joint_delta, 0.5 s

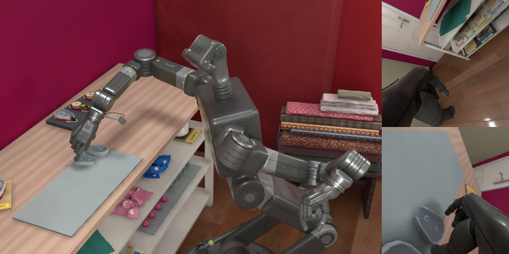R joints 110 48 -104 106 75 -42 -7, 571 -150 864, 37 -17 -92, 42 91 0, 43, tips 15 7 124, 15 86 126, 7 43 74, -10 40 66, -21 39 60. L joints -51 -6 130 117 118 -110 -85, -121 464 921, 11 40 -91, -97 26 0, 12, tips 15 -27 124, 16 -65 126, 7 -44 74, -10 -40 66, -21 -39 59. Torso joints 182. Base. Camera 401 1533 1941, -13 -85 -51, -99 16 -1

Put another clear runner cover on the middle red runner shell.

R476498495498470517512499t500500500i500500500m500500500r500500500l501500499 Lt500500500i500500500m500500499r500500500l501500499 B500500500
